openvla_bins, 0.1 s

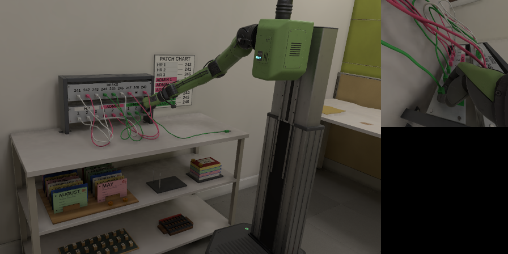R -275 -95 1950, -46 44 77, -83 10 -55, 6, tips 19 31 124, 16 61 126, 7 45 62, -10 43 56. Base. Camera 1352, 7 -95 -30

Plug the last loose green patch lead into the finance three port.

128 128 128 128 128 128 31 127 126 128 128 130 128 128 128 130 128 128 130 128 128 128
